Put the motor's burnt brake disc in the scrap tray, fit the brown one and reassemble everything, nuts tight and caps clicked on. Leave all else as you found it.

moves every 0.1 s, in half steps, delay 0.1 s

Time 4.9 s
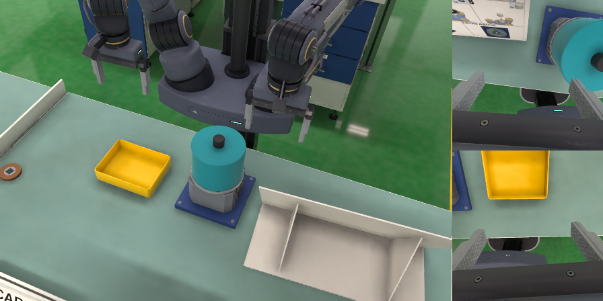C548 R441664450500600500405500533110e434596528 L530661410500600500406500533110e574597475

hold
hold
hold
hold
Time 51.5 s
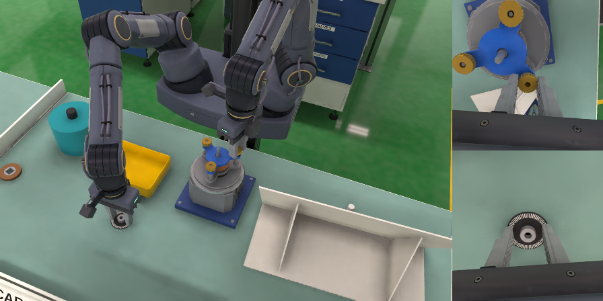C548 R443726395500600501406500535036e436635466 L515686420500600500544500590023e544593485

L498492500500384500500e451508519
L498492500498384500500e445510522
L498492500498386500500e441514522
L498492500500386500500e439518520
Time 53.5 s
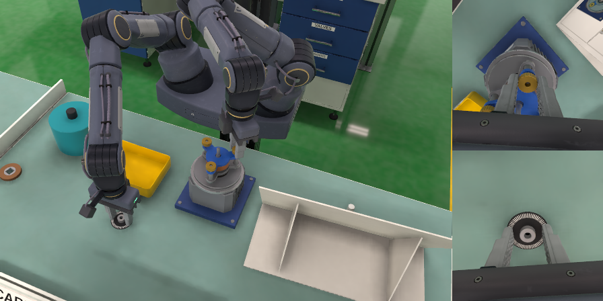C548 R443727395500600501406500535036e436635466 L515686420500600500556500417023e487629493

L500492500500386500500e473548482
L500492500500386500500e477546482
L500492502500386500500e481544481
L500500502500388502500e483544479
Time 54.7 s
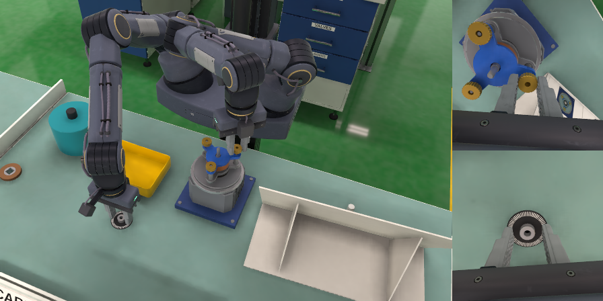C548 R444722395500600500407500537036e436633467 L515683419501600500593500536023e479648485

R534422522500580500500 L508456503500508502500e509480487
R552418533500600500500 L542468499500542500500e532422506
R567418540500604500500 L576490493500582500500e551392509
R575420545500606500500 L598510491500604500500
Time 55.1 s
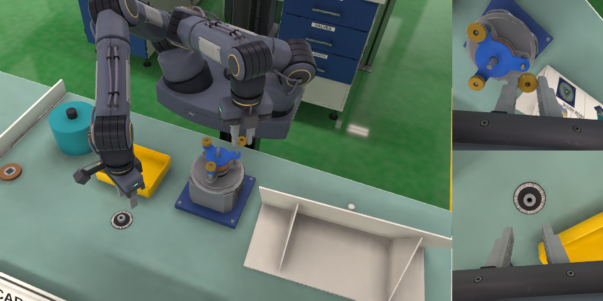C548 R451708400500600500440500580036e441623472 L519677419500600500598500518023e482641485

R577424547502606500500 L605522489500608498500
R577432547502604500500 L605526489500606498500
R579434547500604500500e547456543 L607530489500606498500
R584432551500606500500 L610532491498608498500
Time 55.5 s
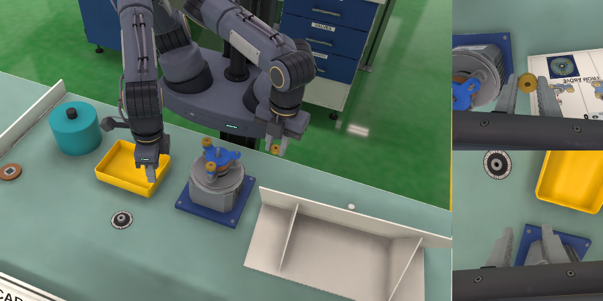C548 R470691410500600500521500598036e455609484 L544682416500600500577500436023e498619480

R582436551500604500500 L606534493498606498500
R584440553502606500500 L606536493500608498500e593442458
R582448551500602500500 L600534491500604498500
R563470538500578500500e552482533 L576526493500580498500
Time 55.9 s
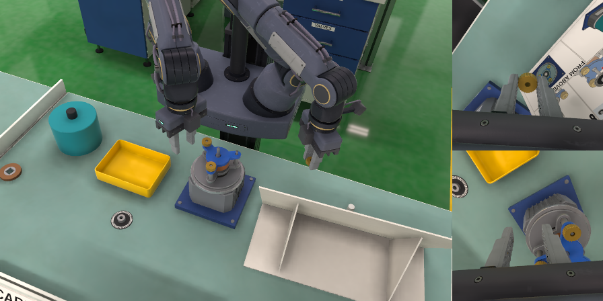C548 R487678421500600500582500557036e465601494 L565689414500600500511500401023e518606472

R540490525502554500500e570492527 L552518497500554498500
R527500520502542500500e602502529 L540516497500544498500
R525498518500538500500e623512534 L538514497500540500500
R527496518500538500500e628524531 L538514499500540500500
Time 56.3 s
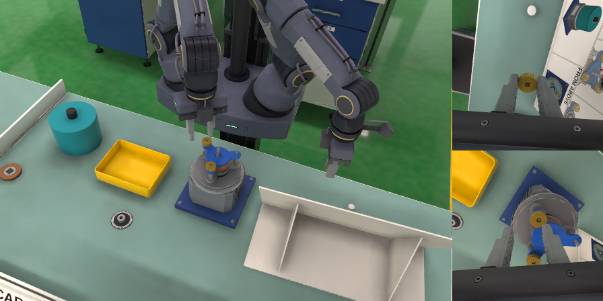C548 R494677425500600501597500525036e485601501 L575693412500600500475500403023e529602468

R517510513498528500500e604530519 L554522498500558500500
R506532506e568528503 L578534493498584500500
R498542502e542524493 L594542490498600500500
R498536502e534522492 L596546492498606498500
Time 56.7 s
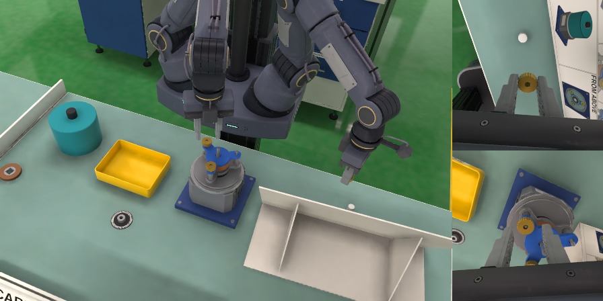C548 R497683427500600500599500513036e501607503 L590700411499600500428500431023e549600463

R496524502500500500500e528520494 L592552494500606498500
R496514504e522516495 L590558494500608498500
R498506502 L576564493498608498500
L556568496498604498500
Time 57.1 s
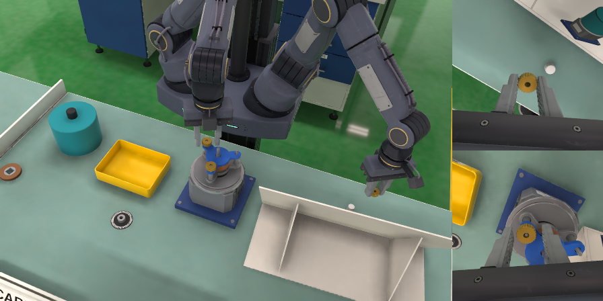C548 R497686427500600500599500513036e506610503 L608713409500600500400500501023e567605454

L532566500500576498500e539534459
L512558501500536500500e517532461
L500540502
R498500504500500500464 L498524502498500500512
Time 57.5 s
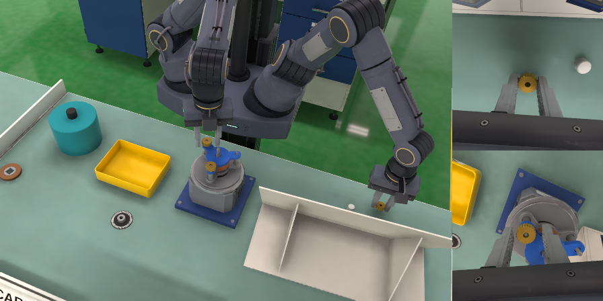C548 R497686427500600500599500513036e506610503 L613725408500600500406500535023e573611447

L498510502
L498502502
hold
hold
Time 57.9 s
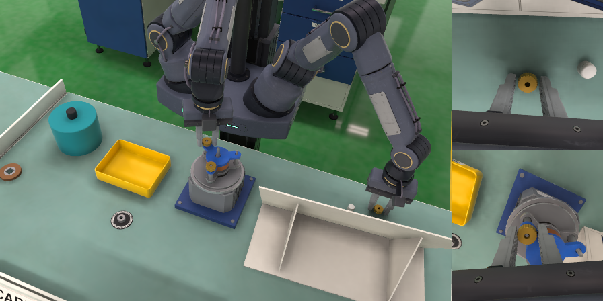C548 R496687427500600500599500513023e506610503 L612727408500600500406500535035e573611447

hold
R502498502
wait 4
L498498502
hold
hold
R502498502500454500500 L498498502
R502498502500406500500
R502498502500384498500
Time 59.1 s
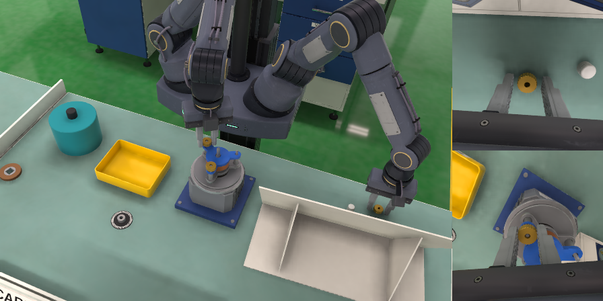C548 R496687427500600500590500544023e502608502 L612727408500600500406500535035e573611447

R502498502500384498500
R502498502500384498500
R502498502500382498500
R502498502500384498500e463488490
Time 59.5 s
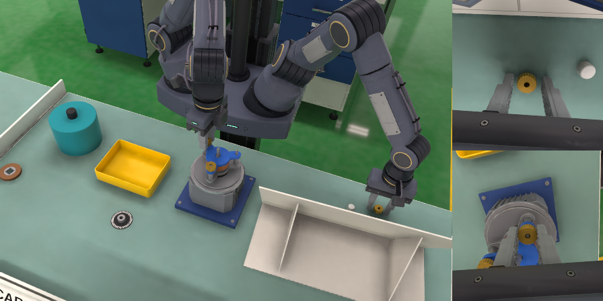C548 R496686427499600500529500596023e493603501 L612727408500600500406500535035e573611447

R502498502500384498500
R502498502502382498500
R502498502502382498500
R502498502500382498500
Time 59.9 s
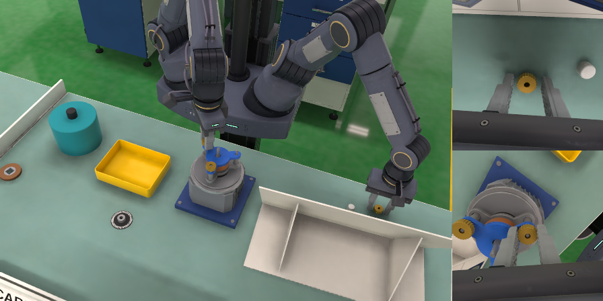C548 R496686427500600500448500585023e485601500 L612727408500600500406500535035e573611447

R502498502500384498500
R502498502500384498500
R502500502500382498500
R502500502500382500500
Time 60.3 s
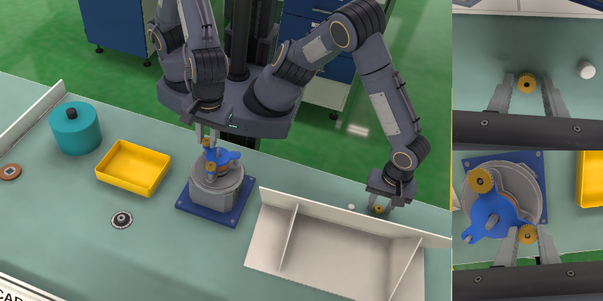C548 R496686427500600500402500519023e476600498 L612727408500600500406500535035e573611447

R502500502500382500500e471504488
R502500502500384500500
R502500502500382500500
R502500502502382500500
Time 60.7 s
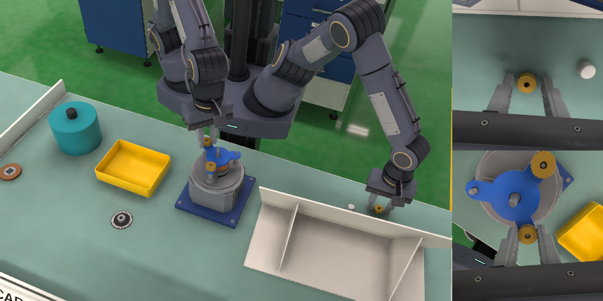C548 R496686427500600500420500439023e469601496 L612727408500600500406500535035e573611447

R502500502502382500500
R502500502500380498500
R502500502500382498500
R502500502500382498500e475508488
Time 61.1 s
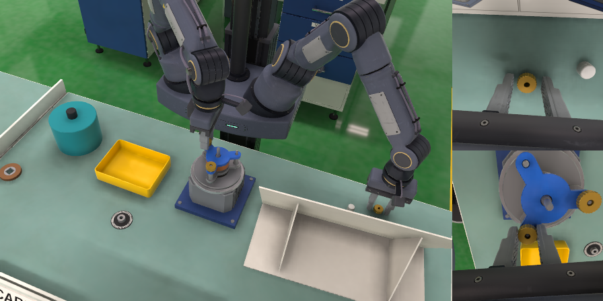C548 R496686427499600500492500400023e463602493 L612727408500600500406500535035e573611447

R502500502500384498500
R502500502502384498500
R502500502502380498500
R502500502500382498500
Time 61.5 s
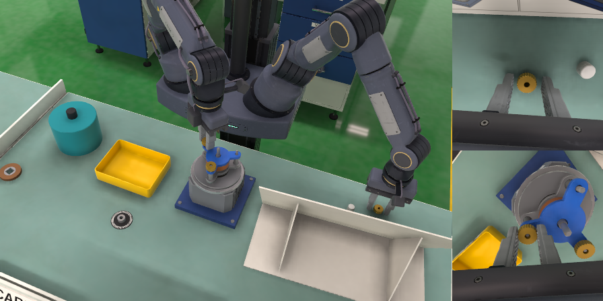C548 R496686427499600500568500427023e457604490 L612727408500600500406500535035e573611447

R502500502500382498500
R502500502500382498500
R502500502500392498510
R502498502500428498508
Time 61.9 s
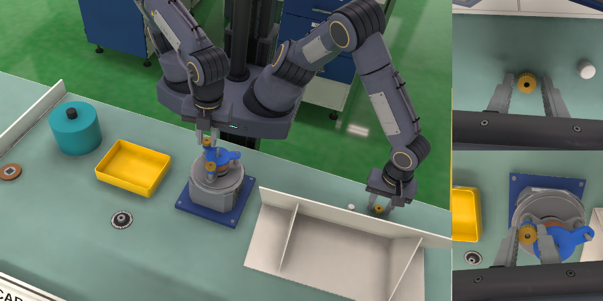C548 R496686427500600500600500501023e451607487 L612727408500600500406500535035e573611447

R502498502500480500500
R500498502500540500500
R498498502500586500500e523488511
R498498502500606500500
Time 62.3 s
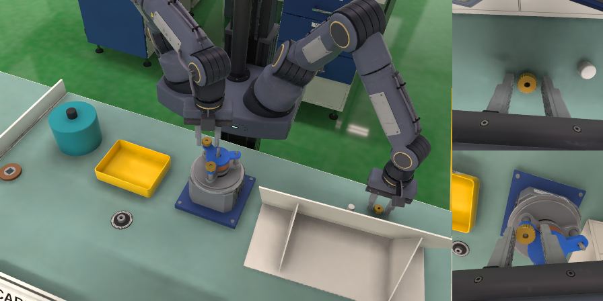C548 R497686427500600500598500482031e453606488 L612727408500600500406500535035e573611447

R498498502500610500500
R498500502500612500500
R498498504500612500500
R500498504498612500500
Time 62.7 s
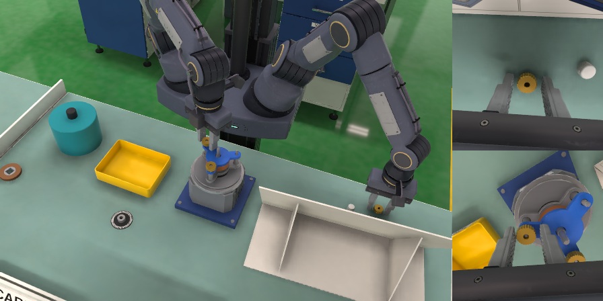C548 R497686427500600501563501422031e457604490 L612727408500600500406500535035e573611447

R500498502498612500500
R498500502500612500500e533492512
R498500502500612500500
R500498502500610500500
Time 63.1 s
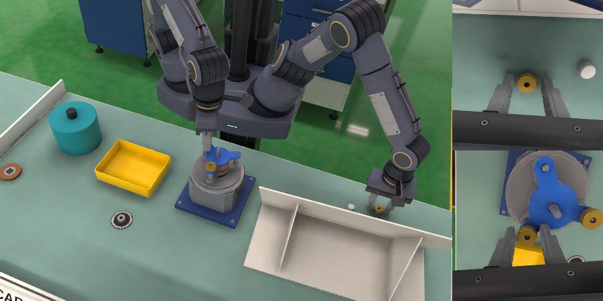C548 R497686427500600500477500403031e464602493 L612727408500600500406500535035e573611447

R500498504500612500500
R498498502500612500500
R498498502500610500500
R498498502500612500500
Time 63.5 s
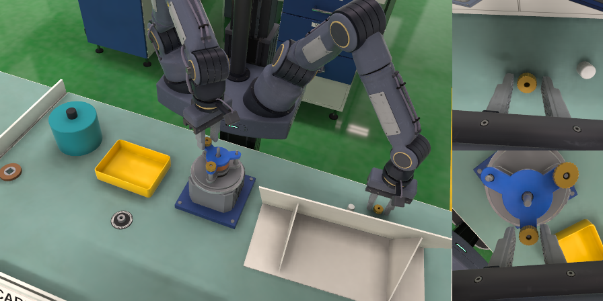C548 R497686427500600500414500450031e470601495 L612727408500600500406500535035e573611447

R498500504500612500500
R498500504500612500500e539500511
R498498502500612500500
R500498502500610500500
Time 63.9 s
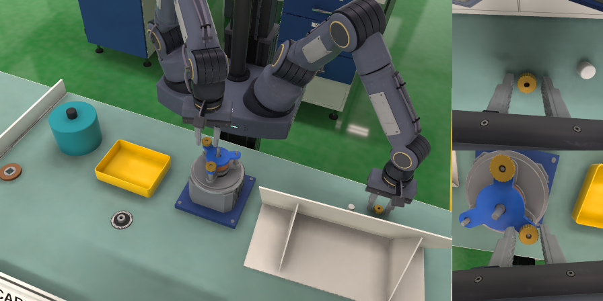C548 R497686427500600500404500528031e477601498 L612727408500600500406500535035e573611447

R498498502500610500500
R498500502500612500500
R498500502500614500500
R500498504500610500500
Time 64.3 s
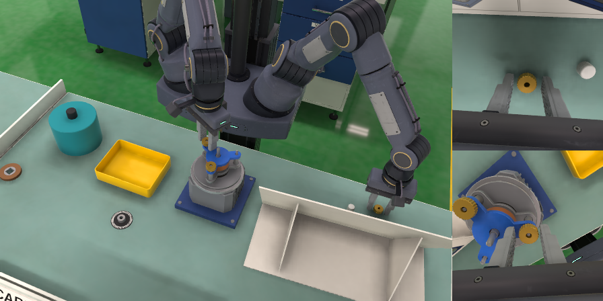C548 R497686427500600500454500589031e484602500 L612727408500600500406500535035e573611447

R500498504500612500500e547510509
R498498502500614500500
R498500502500612502500
R498500502500612502500
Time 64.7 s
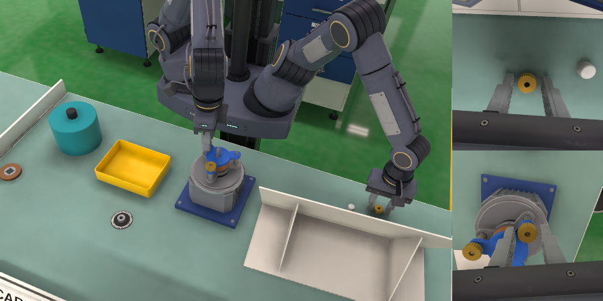C548 R497686427500600501523499597031e491603501 L612727408500600500406500535035e573611447

R500498502498606500500
R500498502498568500500
hold
hold
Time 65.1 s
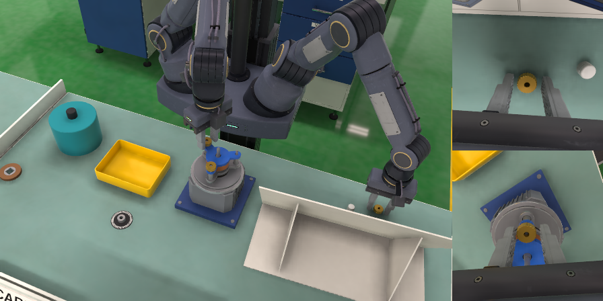C548 R497686427500600500574500567031e499606502 L612727408500600500406500535035e573611447

R498498502500500500469
hold
hold
R498500504
hold
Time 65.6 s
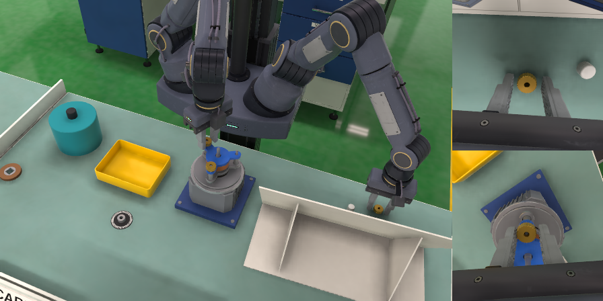C548 R497686426500600500574500567024e499606502 L612727408500600500406500535035e573611447

hold
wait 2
R500500504500454500500
R500500504500410500500
R498500504500390498500
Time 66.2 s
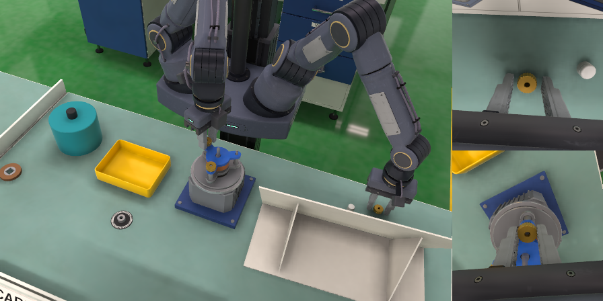C548 R497686426499600500551500586023e495604502 L612727408500600500406500535035e573611447

R498500504502388498500
R498500504502388500500e465492490
R498500502500388500500
R498500502500390500500
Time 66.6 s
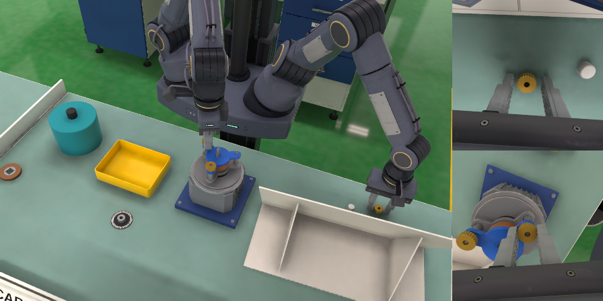C548 R497686427500600500472500596023e487602501 L612727408500600500406500535035e573611447

R498500500500390500500
R498500500500390500500
R500500500500390500500
R500500498500390500500
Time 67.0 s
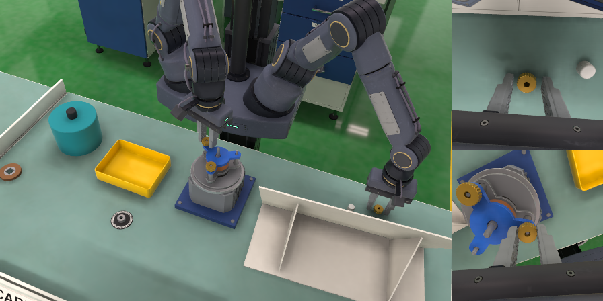C548 R497686427500600500411500547023e479601499 L612727408500600500406500535035e573611447

R500500498500390500500
R502500498500386498500e473502488
R502500498500388498500
R502500498498390498500
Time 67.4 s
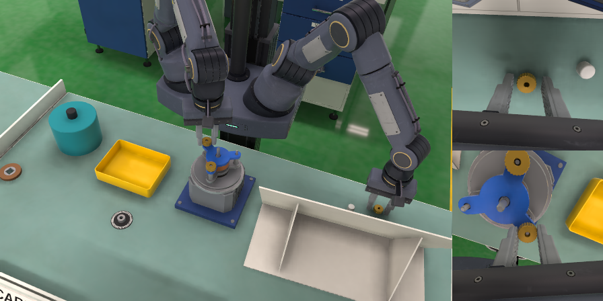C548 R496686427499600501405500469023e472601496 L612727408500600500406500535035e573611447

R504500498498388498500
R504500498500388498500
R506500498500390498500
R506500500500388496500
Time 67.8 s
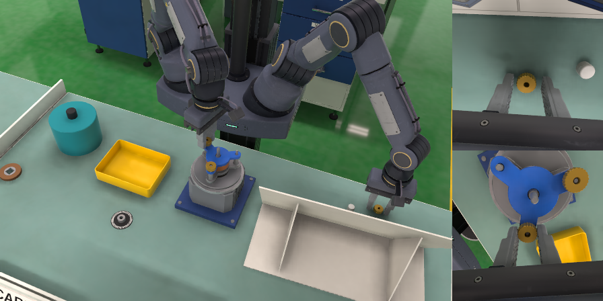C548 R496686427499600501457500410023e466602494 L612727408500600500406500535035e573611447

R506500500500388496500
R506500502500388496500
R506500502500388498500
R506500502500390498500e481510487
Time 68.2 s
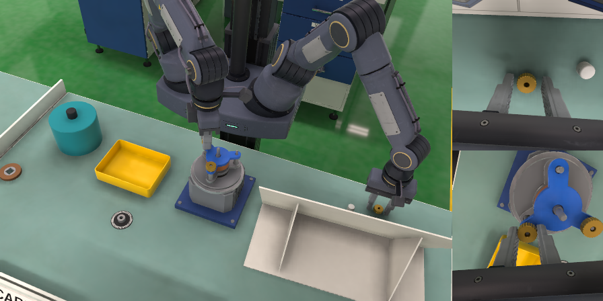C548 R496686427499600500535500406023e459603491 L612727408500600500406500535035e573611447

R506500504502388498500
R506500504502388498500
R506500504502388498500
R504500506502388498500
